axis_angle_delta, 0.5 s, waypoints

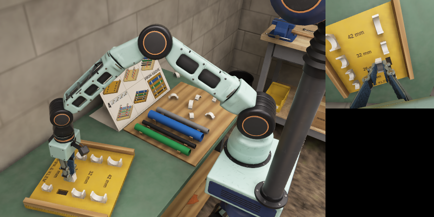R 559 280 90, 7 2 -100, -25 97 0, 19. Base. Camera -70 749 943, 38 -69 -61, -87 -50 2

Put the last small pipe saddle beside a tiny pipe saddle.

position: 1.2 3.9 -2.6; rotation: 0.01 -0.39 0.92 4.0; gripper: 1.0
base: 0.0 0.0 0.0
